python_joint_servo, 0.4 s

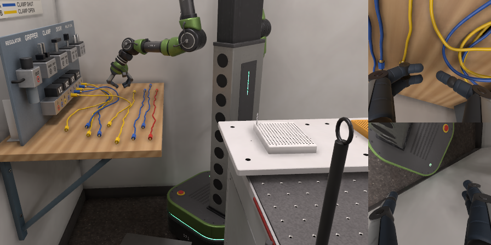R joints 1 -30 44 -23 -29 -10, 5 -217 624, 37 16 -92, 78 48 40, 126, tips 0 -75 146, 12 74 147, -12 74 147. L joints 18 -19 107 -24 -55 -114, 400 331 905, 24 -15 -96, 36 93 -6, 22, tips 0 20 130, 12 -19 131, -12 -19 131. Torso joints 799. Base. Camera -998 1221 1346, 67 -65 -37, -70 -71 -1
right.servo_j([0.014, -0.516, 0.773, -0.393, -0.513, -0.167])
right.gripper.move(0.126)
right.move_thumb(0.000, -0.075, 0.146)
right.move_index(0.012, 0.074, 0.147)
right.move_middle(-0.012, 0.074, 0.147)
left.servo_j([0.309, -0.332, 1.863, -0.423, -0.965, -1.994])
left.gripper.move(0.022)
left.move_thumb(0.000, 0.020, 0.130)
left.move_index(0.012, -0.019, 0.131)
left.move_middle(-0.012, -0.019, 0.131)
torso.move(0.799)
base.move(0.000, 0.000, 0.000)

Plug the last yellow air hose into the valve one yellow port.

right.servo_j([0.015, -0.516, 0.773, -0.394, -0.513, -0.167])
left.servo_j([0.071, -0.376, 1.863, -0.443, -0.876, -2.043])
